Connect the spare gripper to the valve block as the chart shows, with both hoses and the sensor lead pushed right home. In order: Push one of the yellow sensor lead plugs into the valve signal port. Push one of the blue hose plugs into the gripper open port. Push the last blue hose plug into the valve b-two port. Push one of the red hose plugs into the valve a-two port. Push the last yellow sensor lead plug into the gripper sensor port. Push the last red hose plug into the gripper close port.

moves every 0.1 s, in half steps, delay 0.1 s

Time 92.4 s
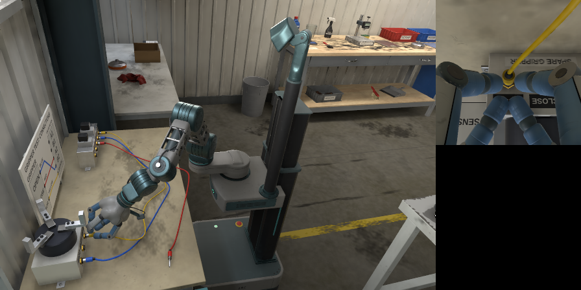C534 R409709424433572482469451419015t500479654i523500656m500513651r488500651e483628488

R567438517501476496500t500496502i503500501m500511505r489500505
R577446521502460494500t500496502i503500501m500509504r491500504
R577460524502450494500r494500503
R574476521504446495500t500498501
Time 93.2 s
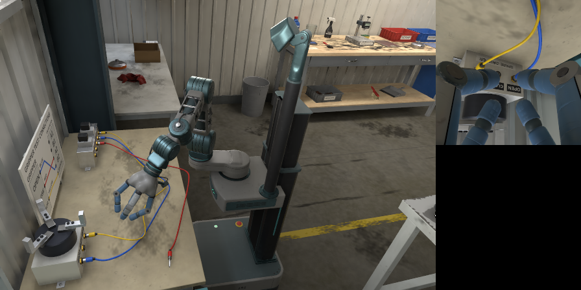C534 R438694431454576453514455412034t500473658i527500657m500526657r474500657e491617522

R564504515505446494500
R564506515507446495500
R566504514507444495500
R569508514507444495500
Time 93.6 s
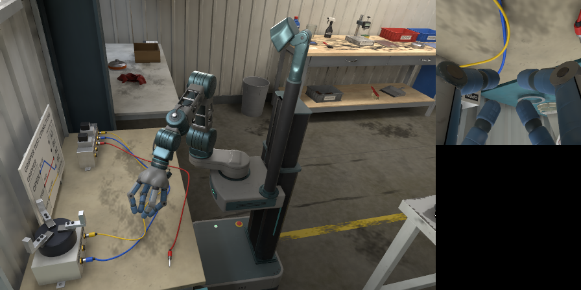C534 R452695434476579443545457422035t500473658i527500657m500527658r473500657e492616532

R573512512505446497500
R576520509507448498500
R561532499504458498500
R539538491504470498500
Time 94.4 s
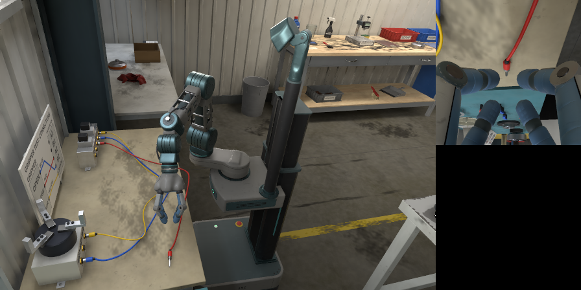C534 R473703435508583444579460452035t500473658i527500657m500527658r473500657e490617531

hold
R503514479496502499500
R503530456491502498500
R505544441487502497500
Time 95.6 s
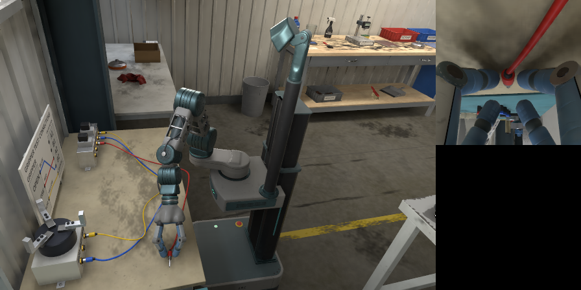C534 R475723414508572431576451457034t500474657i527500657m500527658r473500657e482625507

Rt500497501
Rt500495502i504500502
Rt500494502i506500503
Rt500493503
Rt500507502i493500502m500488500r511500500
Rt500508502i492500502
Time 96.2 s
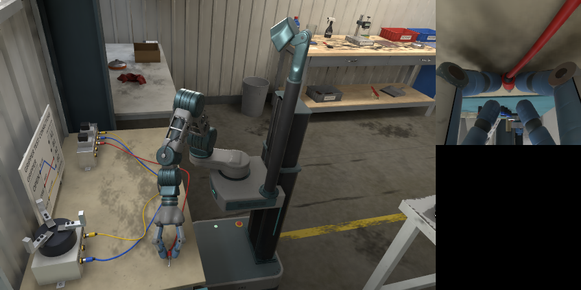C534 R475724414508572431576451458031t500477656i523500656m500527658r473500657e482625507

Rt500501501i500500501m500487499r512500500
Rt500502498i496500498m500496497r503500498
Rt500509494i485500491m500488492r511500492
Rt500516490i475500485m500480485r520500485
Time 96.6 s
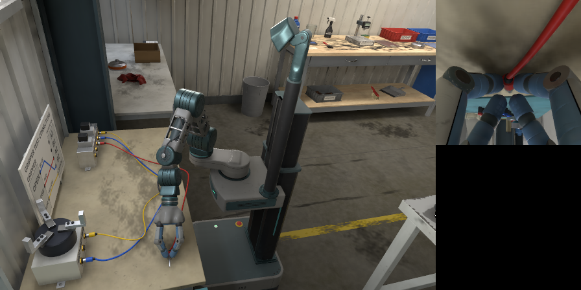C534 R475724414508572431576451458015t500481657i520500657m500514657r485500657e482625507

R502498501t500518490i473500484m500480486r520500486
R502476501t500517491m500484489r516500489
R500446500500508500500t500514493i477500487m500488492r512500492
R496424499499522502500t500508496i486500493m500496498r504500498
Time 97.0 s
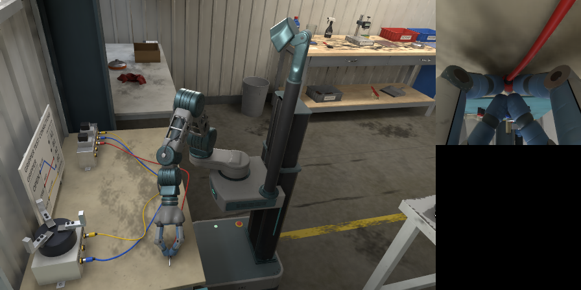C534 R475722414508572431576451457007t500482656i519500656m500508652r490500652e483625508

R489422501500532500500t500507497i488500494m500498499r502500499
R479432503500538500500t500509496i485500492m500495497r506500497
R468450504500540500500t500512495i482500491m500492495r509500495
R458464503500540500500t500514493i479500488m500489493r512500493
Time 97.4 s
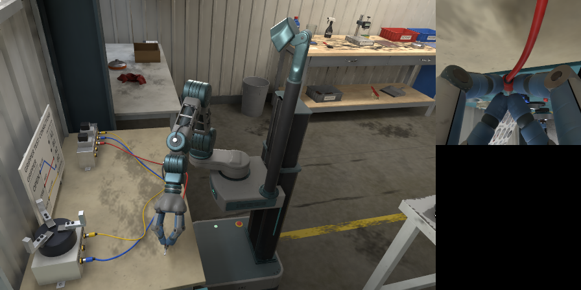C534 R472707415494572431566451443009t500481656i519500656m500509652r489500653e489619517

R455478504500540500500t500515492i476500486m500487491r514500491
R452490504500540500500t500513493i478500488m500489493r512500493
R452498504502540501500t500514492i476500486m500487491r513500491
R451504505502542501500t500516491i474500484m500485490r516500490
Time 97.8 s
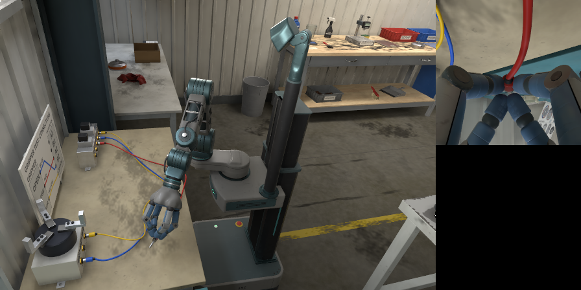C534 R463702416475572435547450427008t500482656i519500656m500508652r490500652e492618518

R452508504502542501500
R453510502499540502500t500515492
R452512501499540502500
R453514502502540501500
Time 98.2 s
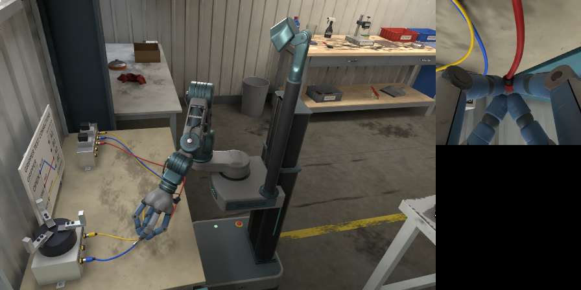C534 R452703416457572445524451416006t500483655i519500656m500508651r490500652e493619511

R453512500502540501500t500513494i476500486m500488492r513500492
R449514498500540500500t500514493i473500484m500485490r515500490
R446514496499540502500
R443516493499540502500t500513494i476501486m500488492r513500492
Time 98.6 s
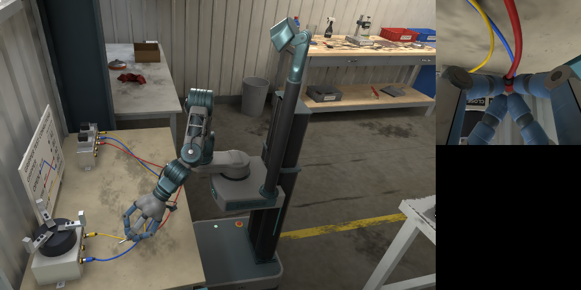C534 R441706417444572460499451413006t500483655i519500656m500508651r490500652e493621500

R440520491502540501500t500514492i473501483m500485490r515500490
R431524489502538501500t500513493i477500486m500488492r513500492
R432524487500530500500t500515492i475500485m500487491r514500491
R442520488t500515492i473500484m500485490r516500490
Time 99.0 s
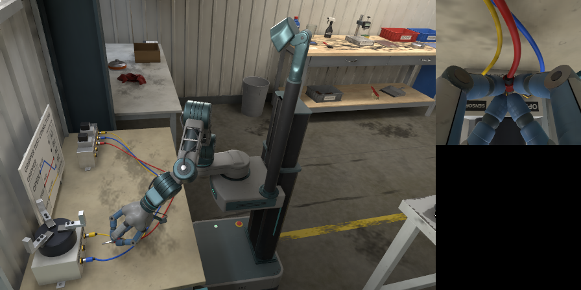C534 R428710415434572478474451417006t500483655i520500656m500508651r490500652e491627485

R462512492
R483504496
Rt500513493i476500486m500488492r512500492
Rt500507497i485500493m500496498r504500498
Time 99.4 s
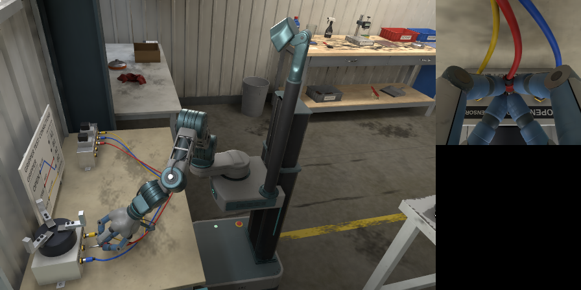C534 R419713414433572482469451419006t500483655i520500656m500508651r490500652e487631479

Rt500505498i488500495m500499500r501500500
hold
Rm500499499
R500502500r503500498
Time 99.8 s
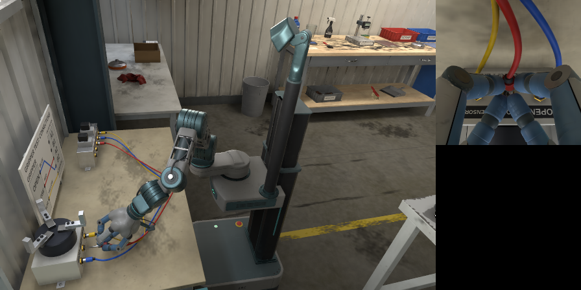C534 R419713414433572482469451419008t500482656i521500657m500510653r488500653e487631479

R498504499
hold
hold
hold
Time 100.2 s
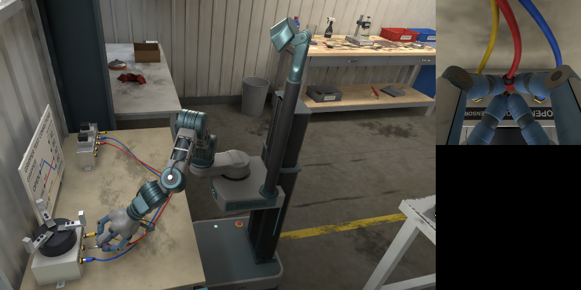C534 R419714413433572482469451419009t500482656i521500657m500510652r488500653e487631479

hold
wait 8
R496498499501508498500
R492498501503512497500
R491498498501510498500
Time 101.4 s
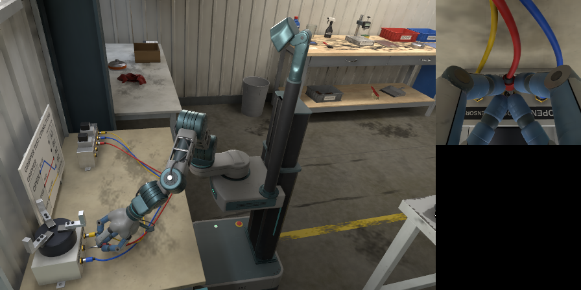C534 R418713413433573484466451419009t500483656i521500657m500510652r488500653e487632478

R490500499
R488500498
R487500497
R490498497
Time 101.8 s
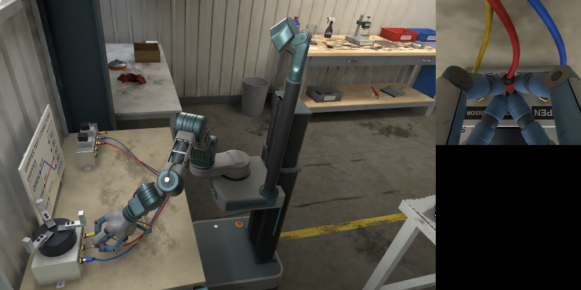C534 R416714413433573487463452420009t500483656i521500657m500510652r488500653e486633476

R491498498
R491500498
R490500497
R494500498
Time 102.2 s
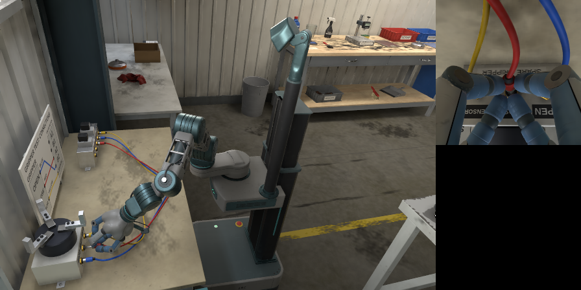C534 R414713412433573487463452420009t500483656i521500657m500510652r488500653e485634475

R497500500
Rt500507496i484500492m500495497r506500497
Rt500506497i486500493m500496498r504500498
Rt500508496i483500491m500494497r507500496
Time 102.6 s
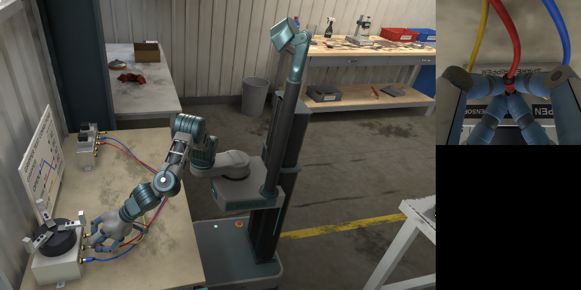C534 R414713412433573487463452420008t500483655i521500657m500510652r488500653e485634475

R496500499t500514492i473500484m500485490r516500490
R487500497t500521487i464500475m500476482r525500482
R480500496t500523485i461500471m500473479r528500478
R477500496t500524485i459500469m500473478r529500477
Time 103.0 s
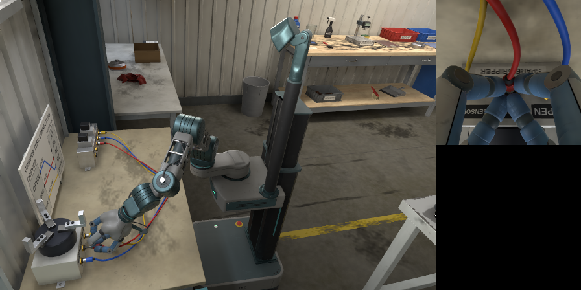C534 R413713412433573487463452420004t500485654i520500656m500507651r490500652e485634475

R477500496
R475498495t500522486
R468500494
R464498493
